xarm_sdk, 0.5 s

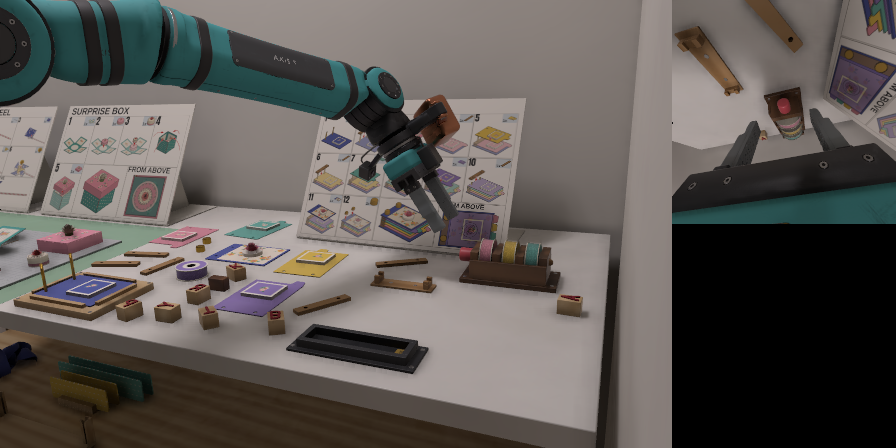R 911 -3 95, 28 -46 -84, 85 53 0, 70. Base. Camera 280 -689 345, 51 82 -27, 84 -54 -5
arm.set_servo_cartesian([911.1, -3.5, 94.8, 180.0, 32.5, 121.7])
arm.set_gripper_position(538)
base.move(0.0, 0.0, 0.0)

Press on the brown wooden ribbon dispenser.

arm.set_servo_cartesian([907.1, 2.3, 112.7, 180.0, 28.0, 122.3])
base.move(-0.1, 0.0, 0.0)
